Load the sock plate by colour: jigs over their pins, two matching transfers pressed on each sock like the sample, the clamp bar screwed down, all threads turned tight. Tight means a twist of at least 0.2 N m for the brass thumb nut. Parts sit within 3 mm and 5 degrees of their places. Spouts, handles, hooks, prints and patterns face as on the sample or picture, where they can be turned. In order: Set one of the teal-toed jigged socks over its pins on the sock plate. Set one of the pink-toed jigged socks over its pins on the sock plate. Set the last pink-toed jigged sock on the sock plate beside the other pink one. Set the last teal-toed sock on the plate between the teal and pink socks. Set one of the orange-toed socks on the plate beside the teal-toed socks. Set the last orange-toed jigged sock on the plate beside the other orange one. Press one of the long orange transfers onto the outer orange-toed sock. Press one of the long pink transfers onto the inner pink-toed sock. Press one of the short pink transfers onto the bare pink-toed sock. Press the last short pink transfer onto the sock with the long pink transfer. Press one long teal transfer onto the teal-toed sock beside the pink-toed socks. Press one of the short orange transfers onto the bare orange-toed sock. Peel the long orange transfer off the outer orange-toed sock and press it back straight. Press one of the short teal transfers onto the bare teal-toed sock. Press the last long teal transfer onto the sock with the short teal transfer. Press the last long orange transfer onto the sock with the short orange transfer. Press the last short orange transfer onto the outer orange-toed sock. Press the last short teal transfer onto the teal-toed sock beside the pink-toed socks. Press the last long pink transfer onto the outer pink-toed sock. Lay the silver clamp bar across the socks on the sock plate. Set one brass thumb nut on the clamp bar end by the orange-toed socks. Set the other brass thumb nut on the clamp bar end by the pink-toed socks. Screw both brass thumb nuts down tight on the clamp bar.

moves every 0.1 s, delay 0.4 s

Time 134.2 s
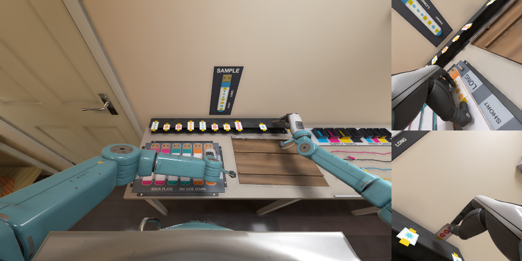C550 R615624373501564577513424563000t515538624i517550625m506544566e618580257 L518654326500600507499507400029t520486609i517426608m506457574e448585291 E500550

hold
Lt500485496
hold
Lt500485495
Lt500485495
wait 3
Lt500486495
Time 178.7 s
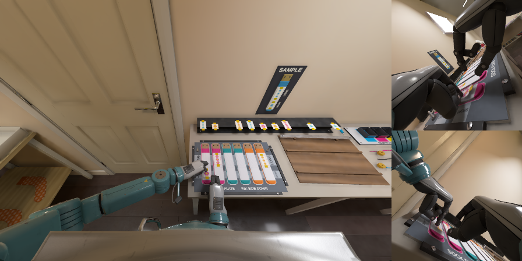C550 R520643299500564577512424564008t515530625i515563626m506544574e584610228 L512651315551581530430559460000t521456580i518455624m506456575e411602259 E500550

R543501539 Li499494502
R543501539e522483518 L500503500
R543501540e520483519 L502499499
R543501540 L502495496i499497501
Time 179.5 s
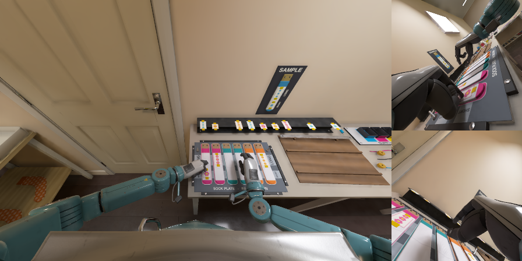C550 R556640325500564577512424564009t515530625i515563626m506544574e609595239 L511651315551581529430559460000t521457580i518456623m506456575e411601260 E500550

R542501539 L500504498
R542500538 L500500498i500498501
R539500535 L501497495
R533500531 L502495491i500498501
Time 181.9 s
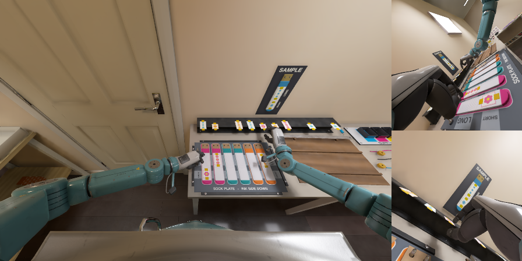C550 R598640364500564577512424564009t515530625i515564626m506544574e613586256 L507640320551581529430559460000t521456580i517454624m506456575e403592269 E500550

R500501505
R499500509
R499499513
R499499514t500507500i501494500
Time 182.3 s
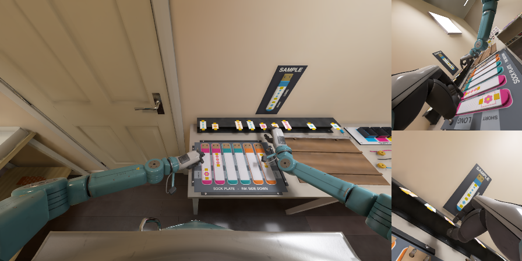C550 R598640364500564577512424564009t515530625i515564626m506544574e613586256 L507640320551581529430559460000t521456580i518453624m506456575e403592269 E500550

R500500512
R500499507t500507500i501493500
R500498503t500506500i501493500
R500498501t500506500i501494500
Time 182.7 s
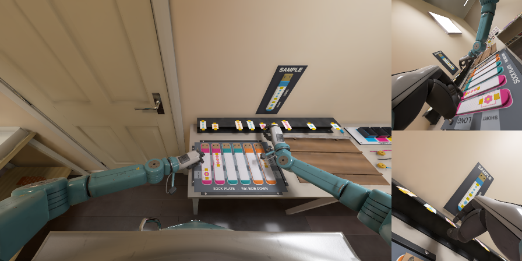C550 R598640369500564577512424564007t515531625i515563626m506544574e611587260 L507640320551581529430559460000t521456580i518452624m506456575e403592269 E500550

R500498500t500506499i501494499
Ri501494498
Rt500505498i501493498m500500497
hold
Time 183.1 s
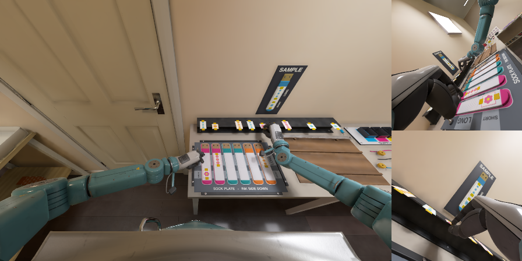C550 R598639371500564577512424564000t515538625i516555626m506544574e610587261 L507640320551581529430559460000t521456580i518452624m506456575e403592269 E500550

Rt500506498i501492498m500500497
Rm500500497
Rm500500497
R500499500m500500497
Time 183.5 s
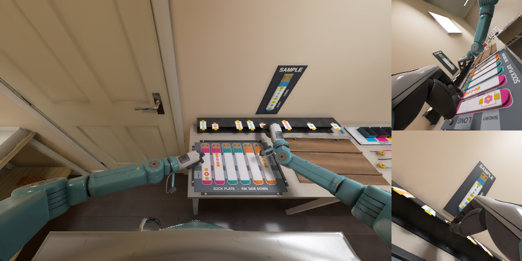C550 R598639371500564577512424564000t515541625i517553626m506544573e610587261 L507640320551581529430559460000t521456580i518452624m506456575e403592269 E500550

R500497501m500500497
R500493502
R500490503
R500488505
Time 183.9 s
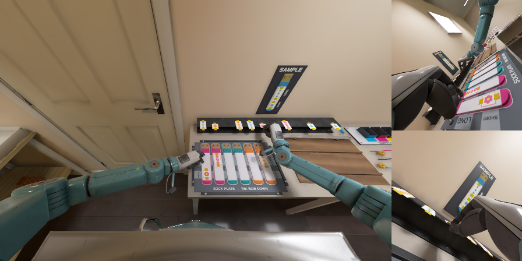C550 R598639371500564577512424564000t515541624i517553626m506544569e610587261 L507640320551581529430559460000t521456580i518452624m506456575e403592269 E500550

R500486505
R500481504
R499478502
R492479495
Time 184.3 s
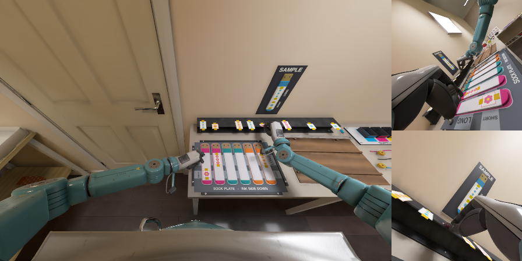C550 R598635372500564577512424564000t515541624i517552626m506544566e611585261 L507640320551581529430559460000t521456580i518452624m506456575e403592269 E500550

R482485486
R470494475
R462501467e504502487
R457506463
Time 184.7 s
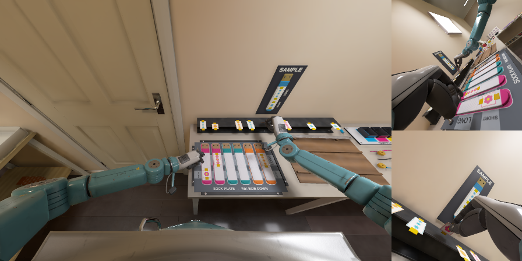C550 R597628373500564577512424564000t515541624i517552626m506544566e614583260 L507640320551581529430559460000t521456580i518452624m506456575e403592269 E500550

R457507463
R456507463
R456507463
R456507463
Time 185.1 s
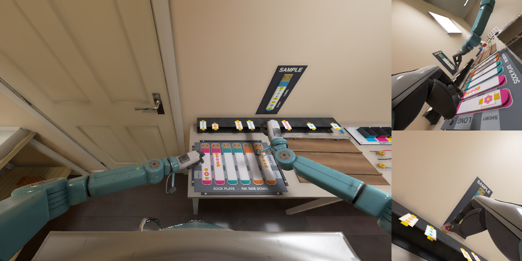C550 R584626362500564577512424564000t515541624i517552626m506544566e617582255 L507640320551581529430559460000t521456580i518452624m506456575e403592269 E500550

R456507463
R456507463
R456507463e480519491
R456507463
